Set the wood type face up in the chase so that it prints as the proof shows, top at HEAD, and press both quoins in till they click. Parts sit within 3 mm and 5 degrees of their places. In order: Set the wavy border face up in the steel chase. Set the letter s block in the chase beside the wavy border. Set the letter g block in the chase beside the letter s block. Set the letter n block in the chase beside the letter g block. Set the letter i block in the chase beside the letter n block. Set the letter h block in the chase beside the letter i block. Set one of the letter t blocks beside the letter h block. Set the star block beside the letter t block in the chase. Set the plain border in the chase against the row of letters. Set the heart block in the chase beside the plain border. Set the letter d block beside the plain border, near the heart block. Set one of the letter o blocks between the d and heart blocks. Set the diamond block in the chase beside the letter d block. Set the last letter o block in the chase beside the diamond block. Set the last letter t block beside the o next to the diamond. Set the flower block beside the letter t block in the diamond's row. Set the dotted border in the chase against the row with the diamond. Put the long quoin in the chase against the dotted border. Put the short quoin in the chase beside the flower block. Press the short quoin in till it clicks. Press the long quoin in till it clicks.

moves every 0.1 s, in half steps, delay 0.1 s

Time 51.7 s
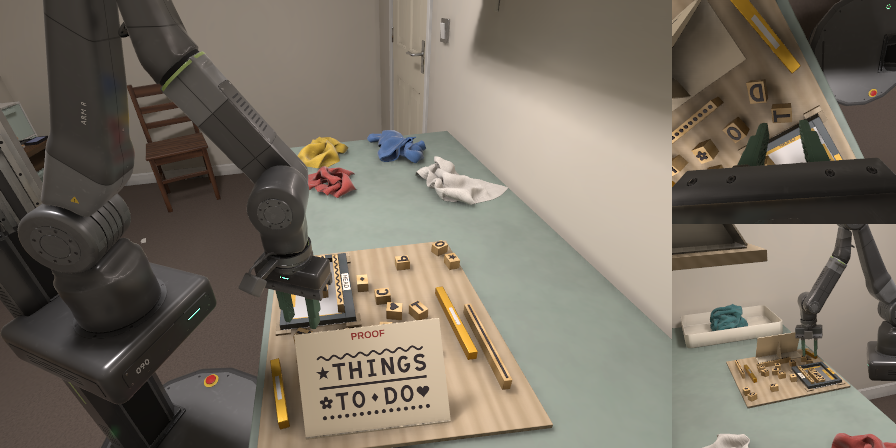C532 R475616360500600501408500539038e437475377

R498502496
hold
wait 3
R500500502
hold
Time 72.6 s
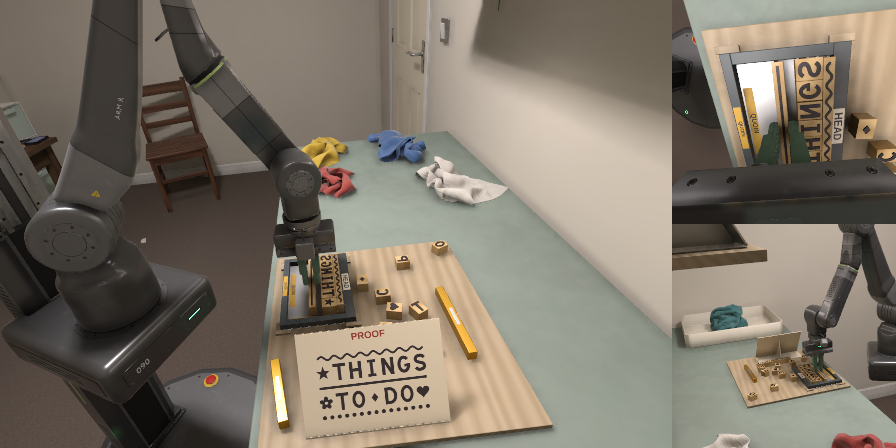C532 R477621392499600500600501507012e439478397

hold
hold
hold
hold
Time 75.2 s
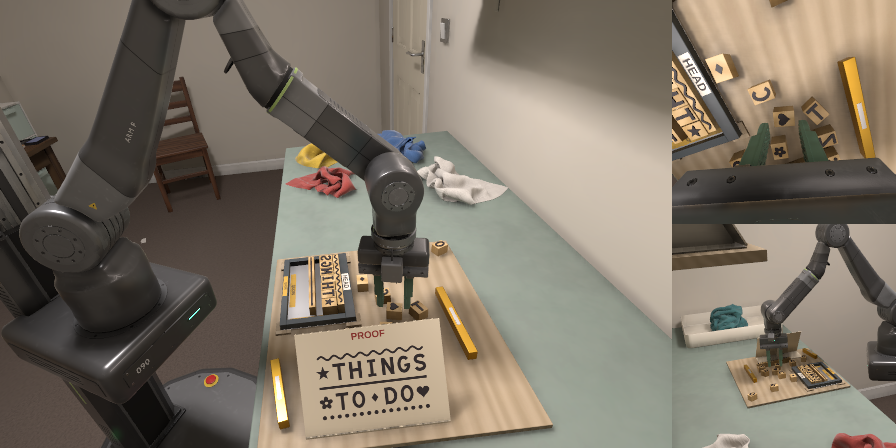C532 R516617370500600500598500481036e457488383

R498516500
R498518498
R498512498
R498506500
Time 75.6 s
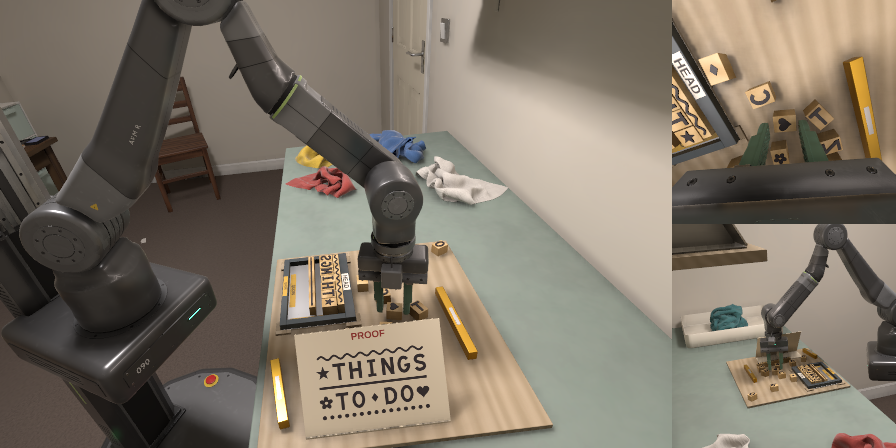C532 R515622370500600500598500481036e459490383

hold
hold
R498498498500502500490
hold
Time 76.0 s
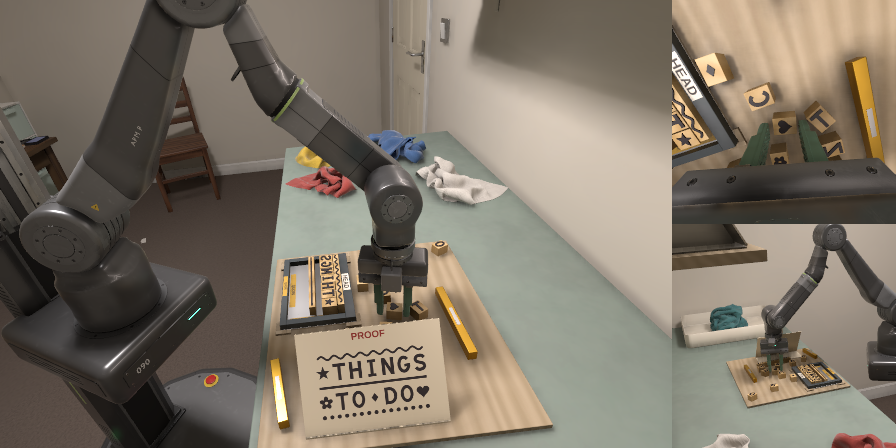C532 R515622370500600500598500481036e459491383

hold
hold
hold
hold
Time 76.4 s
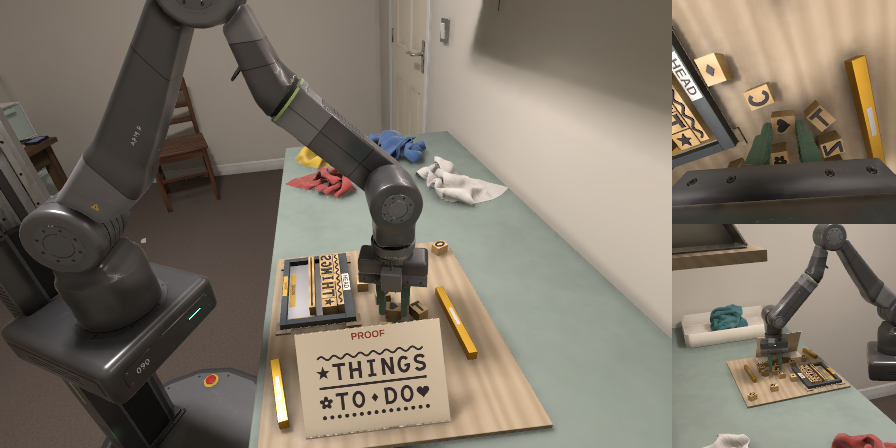C532 R515622370500600500598500480028e459491383

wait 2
R498472500
R494446503500504500500
R476442519500534500500
R456458535500568500500
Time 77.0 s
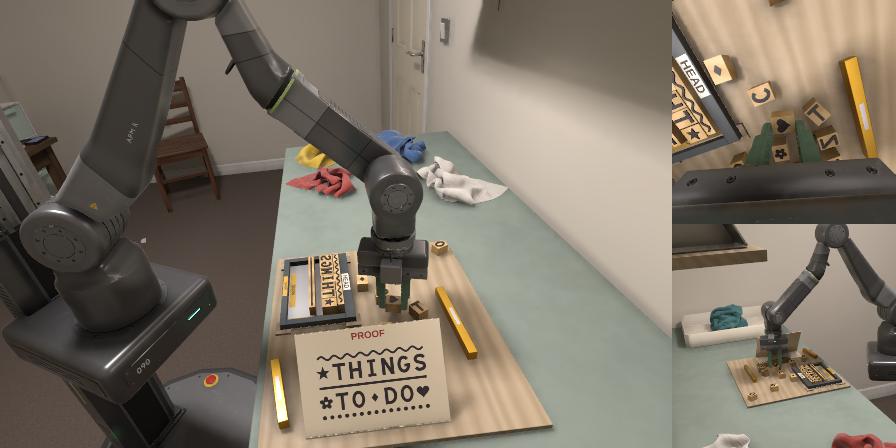C532 R515618370500600500598500479028e456488383

R446476542500584500500
R446490542500590500500
R446498542500594500500
R446498542502594500500
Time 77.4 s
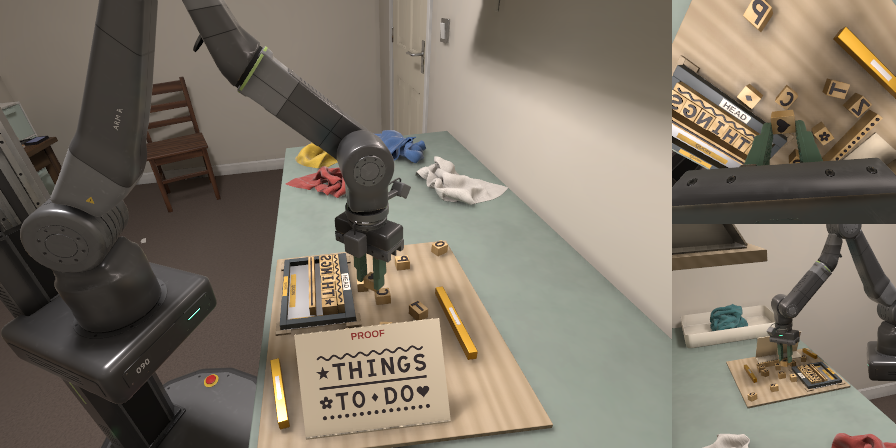C532 R505611379500600500569500427028e446481387

R446498542502594500500
R444498543500594500500
R444498543500594500500
R446498542502594500500
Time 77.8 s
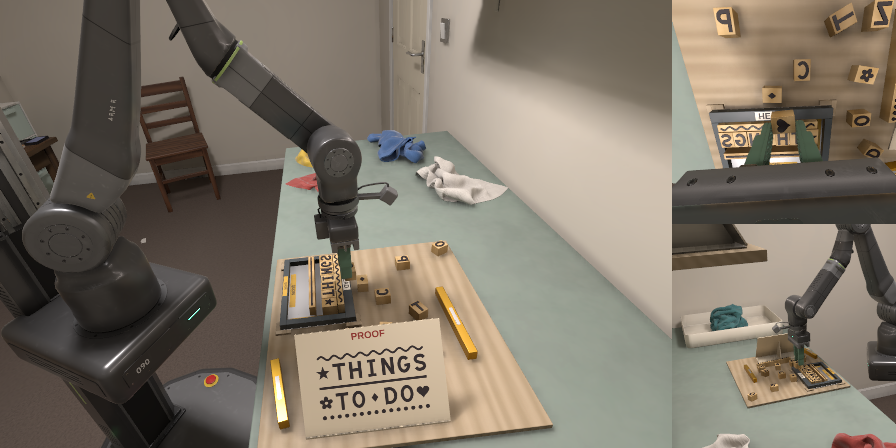C532 R495611387500600500512500401028e439477392

R446498542502594500500
R446500542502594500500
R446500542502594500500
R446500542500594500500
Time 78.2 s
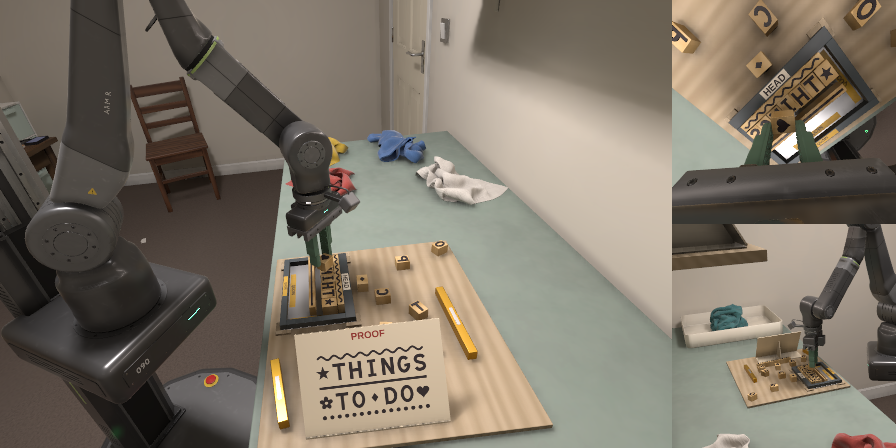C532 R481611398501600500437500423028e432474396

R448502540500590502500
R452508538502580500500
R465516526502554500500
R478518517502530500500
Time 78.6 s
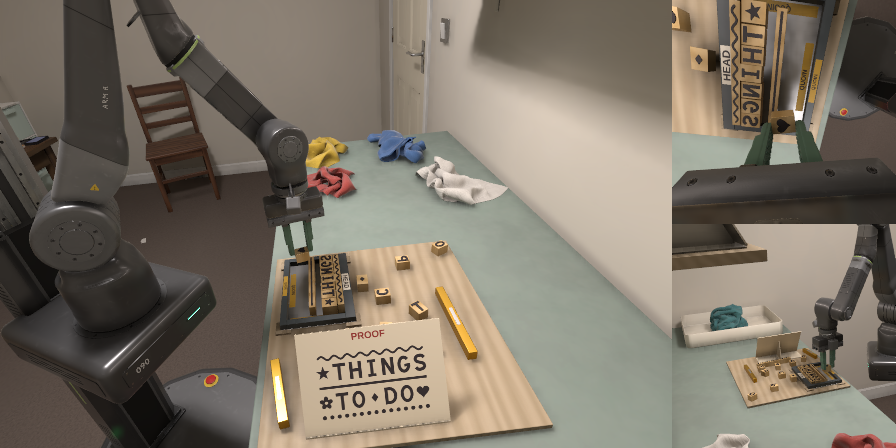C532 R472611406500600499404500472028e426472401

R489512507
R496502502500504500500
hold
hold
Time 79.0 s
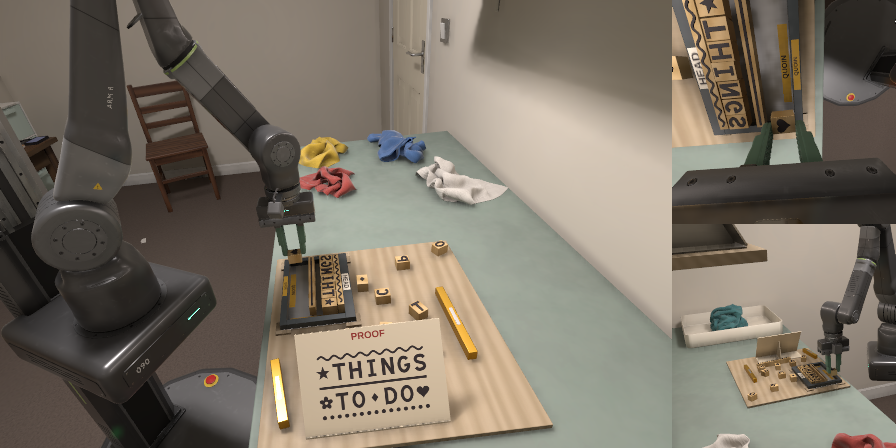C532 R467614410500600500400500493028e426473403

R500502498
R498504500
R498512500
R498520500
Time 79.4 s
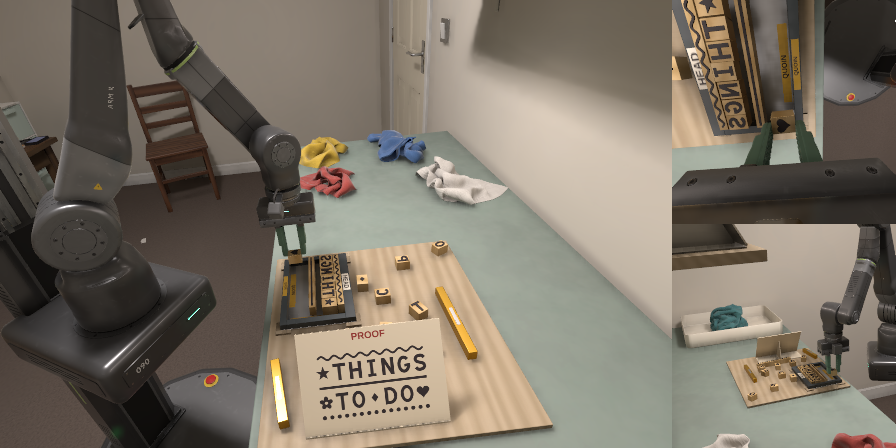C532 R467615410500600500400500493028e427473404

R500526500
R498524500
R498518500
R498510500500500500505
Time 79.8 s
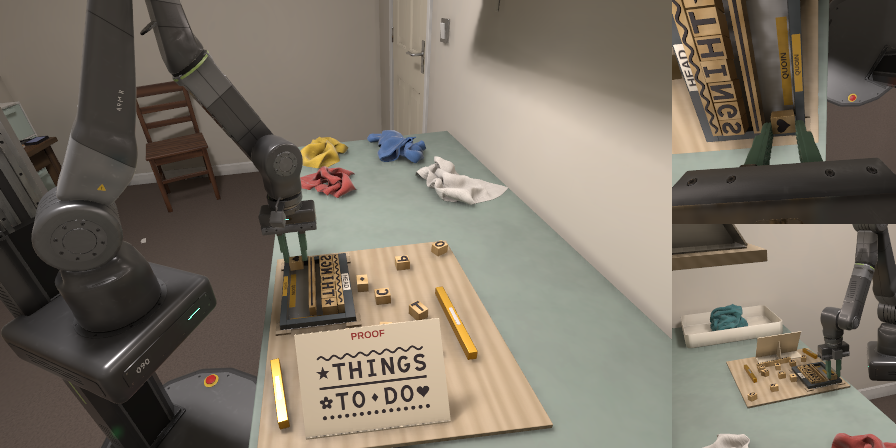C532 R467620410500600500400500493028e431476407

hold
hold
hold
hold
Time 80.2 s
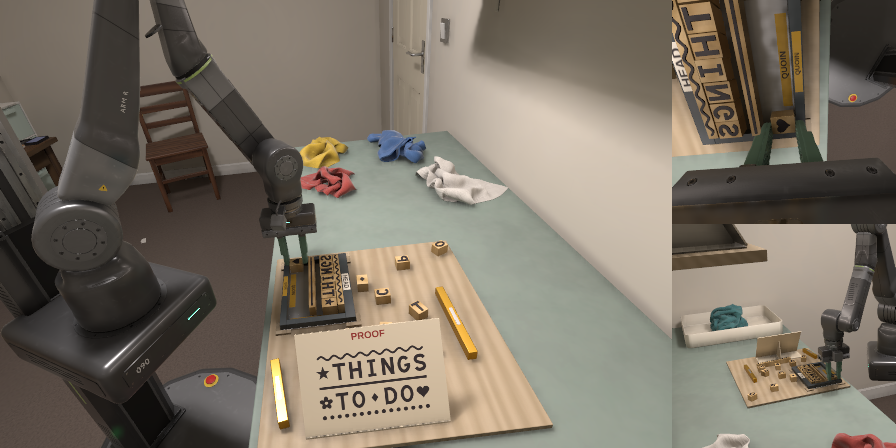C532 R467621411500600500400500493033e432477408

hold
R500480500
R501464494
R504464465498506500500
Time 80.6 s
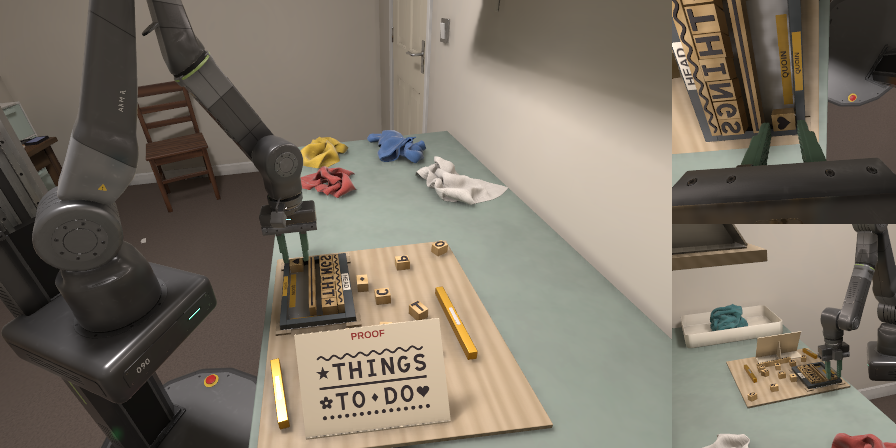C532 R467619411500600500400500493033e431476407

R511472434494512501500
R518484415490516499500
R520494407488520499500
R519500403486522502500
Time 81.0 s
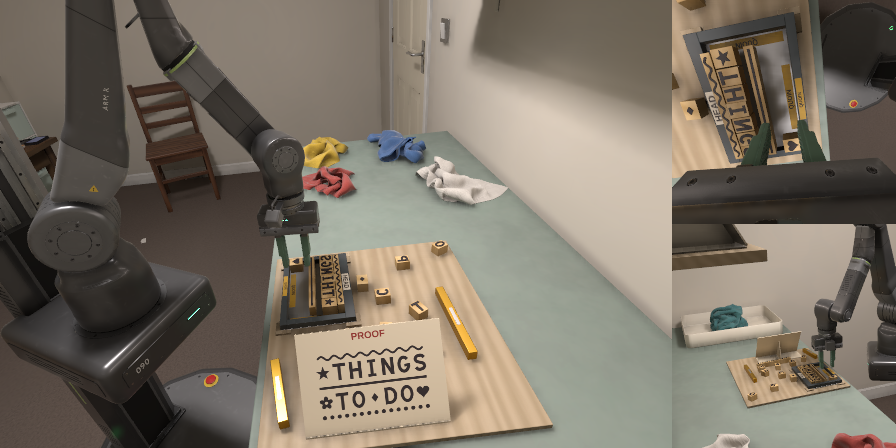C532 R470614399500600496400500501033e428473399

R517500401486522502500
R517500401486522502500
R517500401486522502500
R517500403486522502500
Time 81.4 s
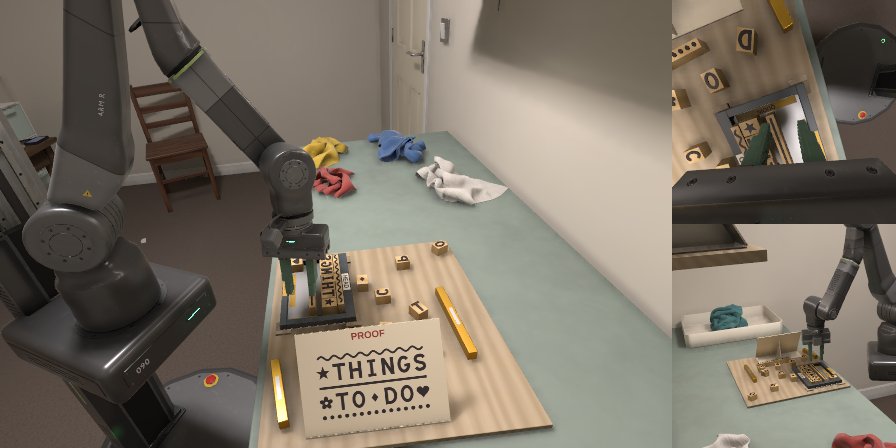C532 R474614377497599487402499518033e434474391

R517498405486522502500
R516502412488520501500
R513506424490516503500
R510510449492510501500
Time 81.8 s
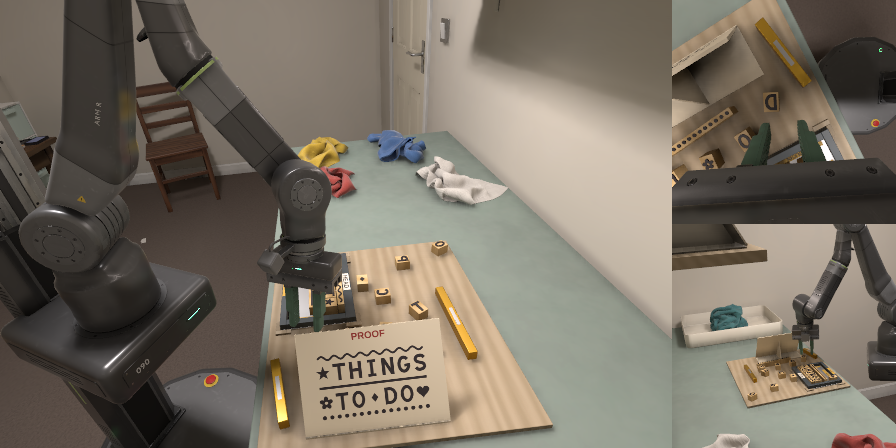C532 R478614355492597478406500535033e440476382

R505512471496504500500
R501508488
R500502496
hold
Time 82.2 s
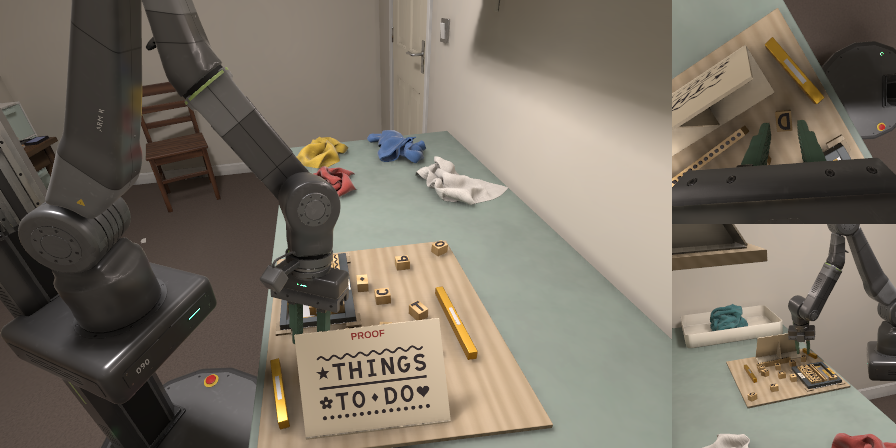C532 R479616349490597476407500538033e444479378

hold
R498508498
R498516496
R497522494
R495522494
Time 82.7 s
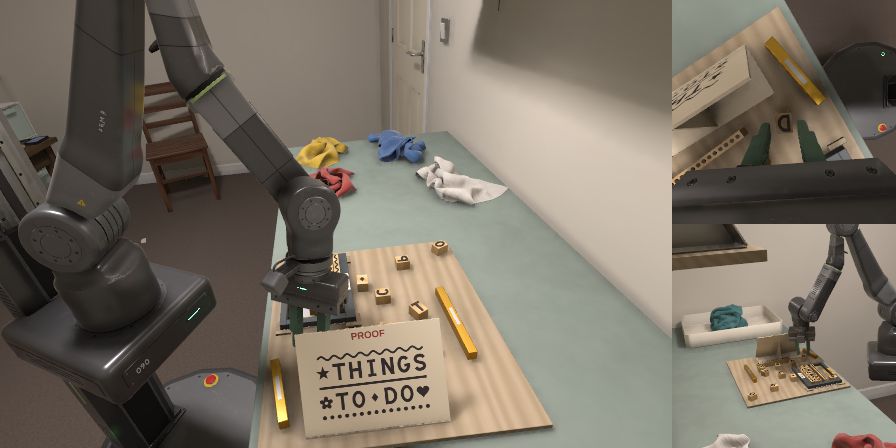C532 R479618349490597476407500538033e446480378

R496514496
R498504498
hold
hold
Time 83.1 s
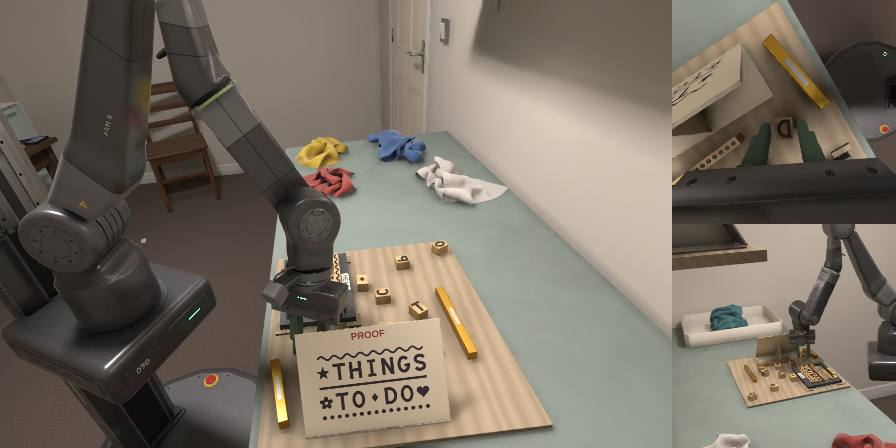C532 R479622348490597476407500538033e449482377

R498500500500500500486
hold
hold
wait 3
R500472498
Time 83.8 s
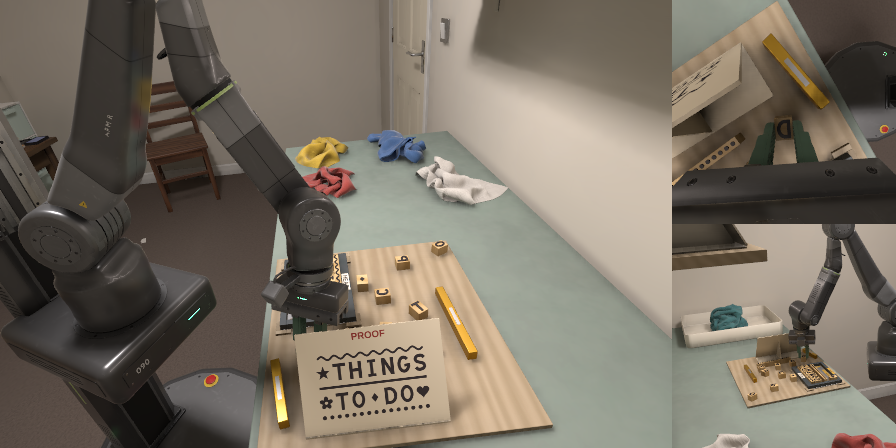C532 R479622348490597476407500538022e449482377

R498446504500494498500
R491444527500466498500
R486458552500436500500
R485476564500420500500
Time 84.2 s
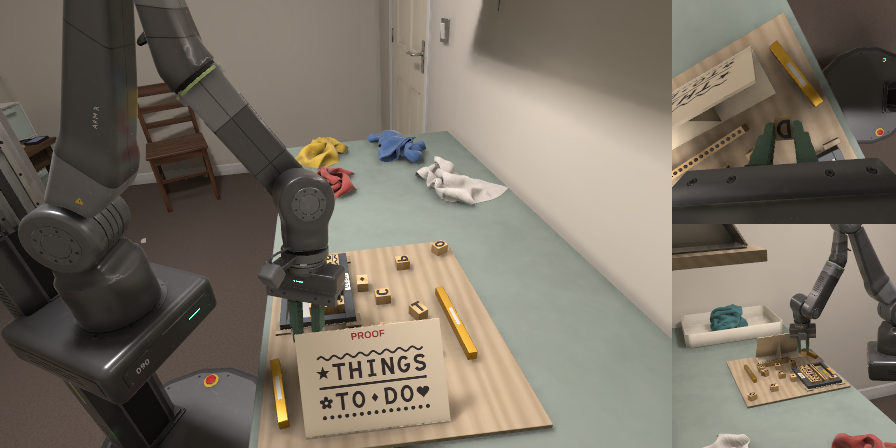C532 R478613350494597475404501527022e440476379

R486490568500414500500
R486498570500412500500
R484500572500412500500
R484500572500412500500
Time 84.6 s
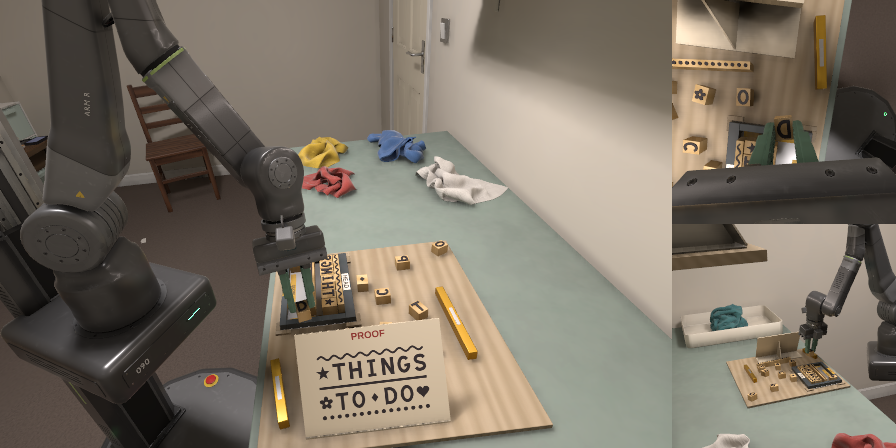C532 R476610365510596476407500463022e429472386

R484500574502410502500
R482500574502410502500
R482502574502412500500
R482506571502418500500
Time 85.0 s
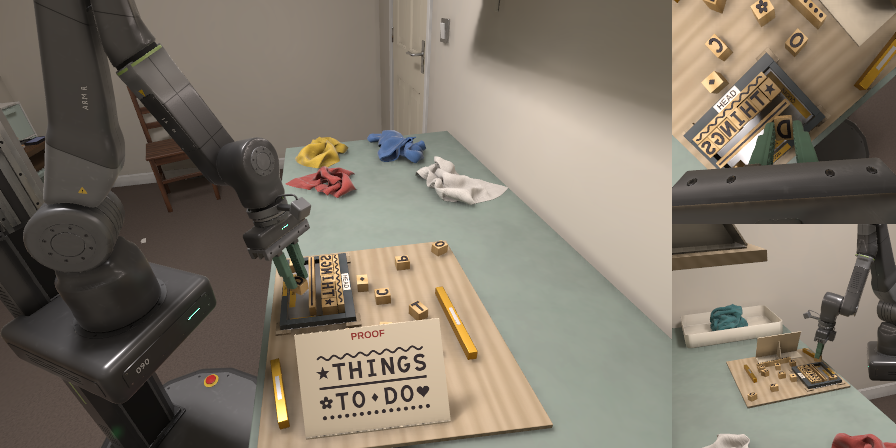C532 R473610380521597485444500417022e423469390

R485510562502428500500
R490512539500454500500
R494512517500480500500
R501510506502492500500e521506492
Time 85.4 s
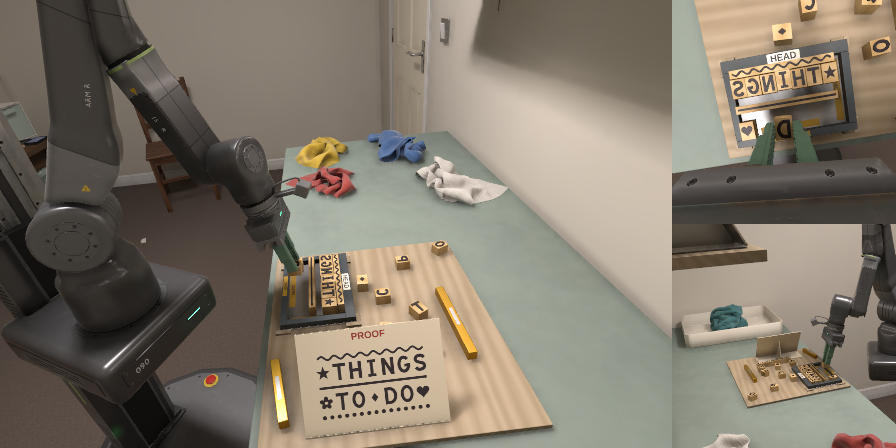C532 R469611395526597500501499400022e422469393

R501508506502494500500e524506479
R493508507502494500500e519506476
R493506505e512504483
Re505502493
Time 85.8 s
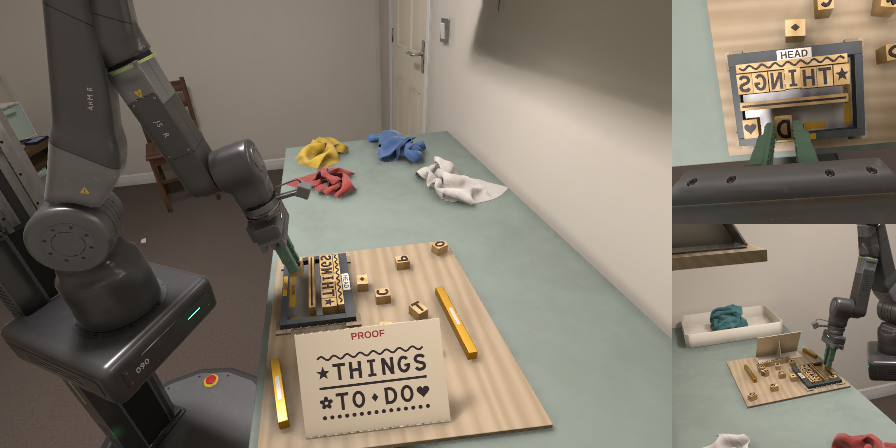C532 R469613396526597502507500400022e426471390

R498498498500500500500
hold
hold
R500500500
